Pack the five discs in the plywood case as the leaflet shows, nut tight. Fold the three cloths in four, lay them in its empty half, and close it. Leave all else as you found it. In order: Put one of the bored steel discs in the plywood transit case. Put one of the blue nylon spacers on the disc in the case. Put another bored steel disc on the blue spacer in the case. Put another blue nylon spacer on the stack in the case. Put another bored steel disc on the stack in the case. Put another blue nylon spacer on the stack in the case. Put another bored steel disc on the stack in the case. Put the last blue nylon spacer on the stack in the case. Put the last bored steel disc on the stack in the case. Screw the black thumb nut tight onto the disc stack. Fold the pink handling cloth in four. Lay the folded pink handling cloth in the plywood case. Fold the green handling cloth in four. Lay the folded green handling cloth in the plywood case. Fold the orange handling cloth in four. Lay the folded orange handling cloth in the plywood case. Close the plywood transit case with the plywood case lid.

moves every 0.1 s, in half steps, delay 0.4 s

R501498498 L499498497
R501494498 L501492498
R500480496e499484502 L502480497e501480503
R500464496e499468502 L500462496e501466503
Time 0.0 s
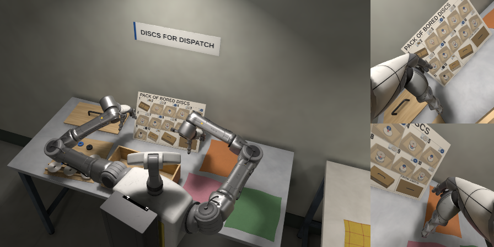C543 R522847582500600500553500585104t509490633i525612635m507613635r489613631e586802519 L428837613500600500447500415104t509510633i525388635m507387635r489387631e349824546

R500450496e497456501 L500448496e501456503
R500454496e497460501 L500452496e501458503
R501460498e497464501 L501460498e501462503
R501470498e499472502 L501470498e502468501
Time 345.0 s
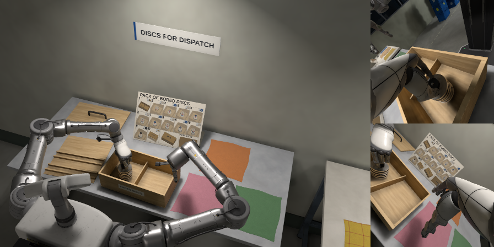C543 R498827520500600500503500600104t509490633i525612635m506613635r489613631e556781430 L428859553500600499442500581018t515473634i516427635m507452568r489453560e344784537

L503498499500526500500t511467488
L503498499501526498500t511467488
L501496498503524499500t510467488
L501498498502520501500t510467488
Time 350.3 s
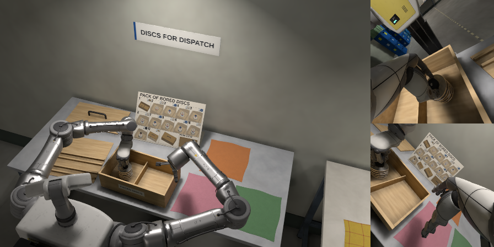C543 R498827520500600500503500600104t509490633i525612635m506613635r489613631e556781430 L427859554500600498514502599023t514477633i516424636m507452568r489453560e363786538

Lr500502504
Lm500500502
hold
hold
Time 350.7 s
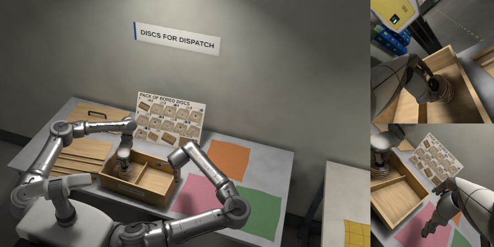C543 R498827520500600500503500600104t509490633i525612635m506613635r489613631e556781430 L427859554500600498514502599031t513482634i516417635m507453577r489455568e363786538

L499498497501498498500
L506498494504488498500
L508498493505474499500
L506498494503466499500
L499498497500464500500
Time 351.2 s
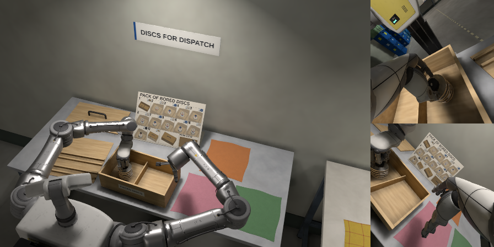C543 R498827520500600500503500600104t509490633i525612635m506613635r489613631e556781430 L427859554500600499514501599030t513481634i516417635m507453580r489457571e363786538

L497498498498466499500e477496503
L498498499499466497500
L498498499499464497500
L497498498501464498500
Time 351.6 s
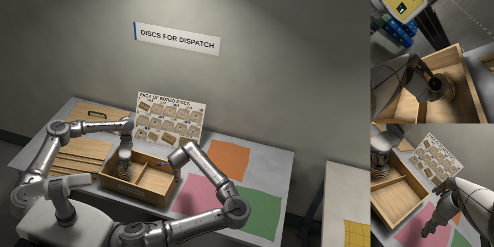C543 R498827520500600500503500600104t509490633i525612635m506613635r489613631e556781430 L429859553500600501492499600030t513481634i516417635m507453580r489457571e358786538

L497498498500464500500
L497498498498464499500
L498498499499466497500e473492498
L498498499501466498500
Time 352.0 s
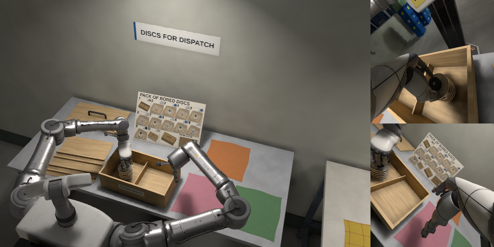C543 R498827520500600500503500600104t509490633i525612635m506613635r489613631e556781430 L429859553500600501466499594030t513481634i516417635m507453580r489457571e351784538

L498496499501464498500
L498498496499464497500
L498498496499466497500
L498498499500470500500
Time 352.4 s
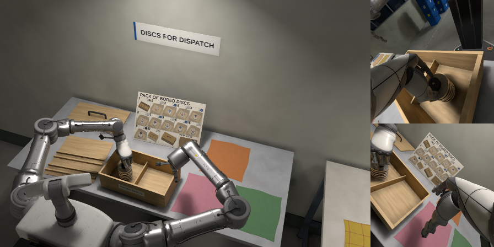C543 R498827520500600500503500600104t509490633i525612635m506613635r489613631e556781430 L429859553500600501443499582030t513481634i516417635m507453580r489457571e344782538

L498498499500482500500
hold
hold
Lt500499500i500501500
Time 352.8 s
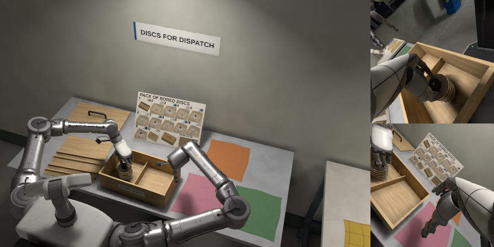C543 R498827520500600500503500600104t509490633i525612635m506613635r489613631e556781430 L429859553500600500424500566030t513481634i516417635m507453580r489457571e338780537

Lt500496500i500504500
Lt501495500i500505500
Lt501495500i500505500
Lt501495500i500505500
Lt500500499i500506500
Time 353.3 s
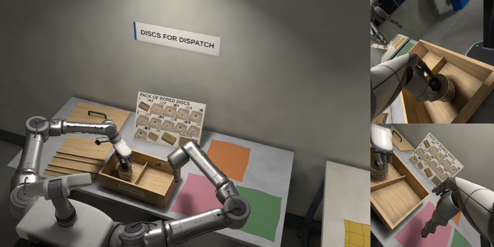C543 R498827520500600500503500600104t509490633i525612635m506613635r489613631e556781430 L429859553500600500423500563028t514480634i516418635m507453580r489457571e337780536

Lt500501500i500506500
Li500506500
Lt501492499i501508498
Lt502478495i503519494m500500497r500499498
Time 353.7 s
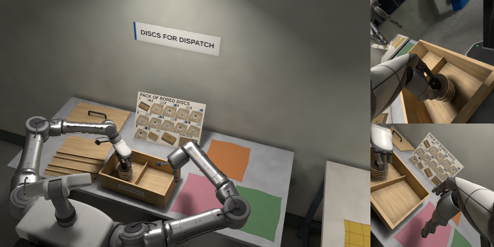C543 R498827520500600500503500600104t509490633i525612635m506613635r489613631e556781430 L429859553500600500423500564021t514476634i516425636m507453580r489457571e337780536

Lt503467490i505530488r500500497
Lt503466489i505531487m500500496r500500497
Lt504465488i506533486m500500497r500500497
Lt504466488m500500497r500500497
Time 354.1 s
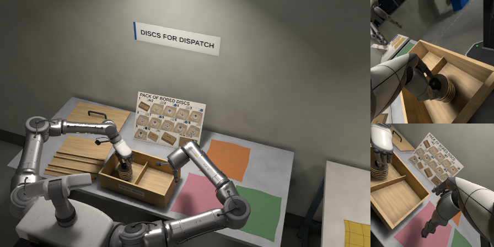C543 R498827520500600500503500600104t509490633i525612635m506613635r489613631e556781430 L429859553500600500423500564019t514476634i516428635m507453579r489457570e337780536

Lt504466488m500500497r500500497
Lt504466488m500500497r500499497
Lt504466488i506532487m500500497r500499497
L497498498500504500500t504466488m500500497r500499497
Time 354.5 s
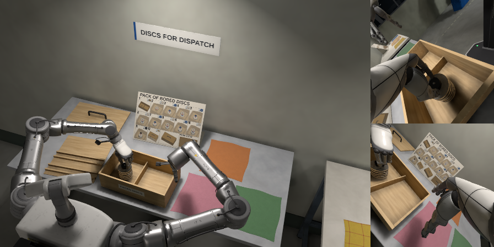C543 R498827520500600500503500600104t509490633i525612635m506613635r489613631e556781430 L429859553500600500423500564018t514475634i516429635m507453575r489456566e337780536

L496498500500506500500t503466488m500500497
L497498498500508500500t503466488m500499497r500499498
L497498498500508500500t503467489
L498498499500508500500t503467488i506533486r499498499
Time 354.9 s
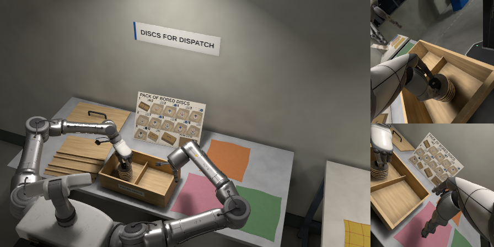C543 R498827520500600500503500600104t509490633i525612635m506613635r489613631e556781430 L429859553500600500423500564018t514475634i516428635m507453571r489455563e337780536

L498498499500508500500t503467488
L497498498500508500500t503467488e517500503
L497498498500508500500t503467489
L497498498500510500500t503467489
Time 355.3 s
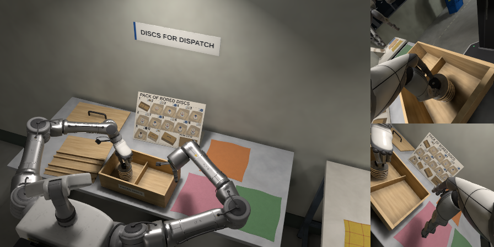C543 R498827520500600500503500600104t509490633i525612635m506613635r489613631e556781430 L429859553500600500427500569018t515474634i516428635m507452568r489454560e339781537

Lt503467489
L497498498500506500500t503467489
Lt503467489
L499498497500506500500t503468489
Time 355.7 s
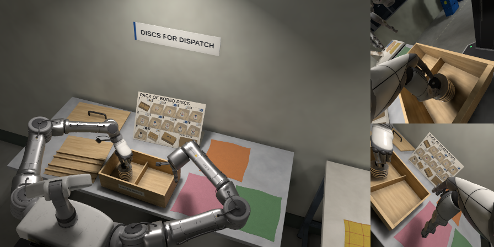C543 R498827520500600500503500600104t509490633i525612635m506613635r489613631e556782430 L429859553501600500431500572018t515474634i517428635m507452568r488453560e340781537

Lt503468489
L498498499502506501500t503467489
Lt503467489
L497498498500506500500t503468489
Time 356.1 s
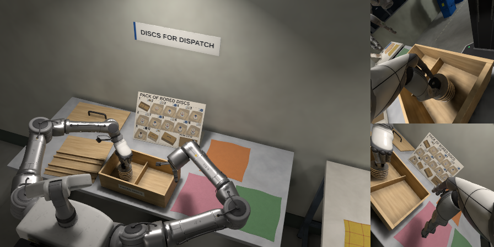C543 R498827520500600500503500600104t509490633i525612635m506613635r489613631e556782430 L429859553501600500433501574018t515474634i517428635m507452568r488453560e341781537

Lt503467489
Lt503467489
L498498499500506500500t503467489
Lt503468489
